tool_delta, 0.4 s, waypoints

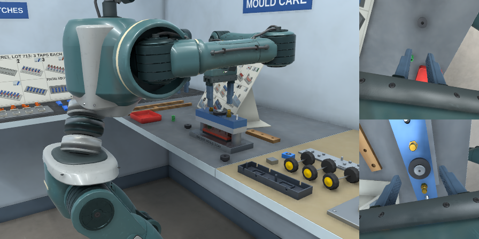R 136 253 1139, 0 100 0, -85 0 -53, 74. L 7 246 1340, -1 100 1, -84 0 -54, 28. Base. Camera 1178, 0 27 96, 100 2 0

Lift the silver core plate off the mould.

R500501571500500500500 L500500500
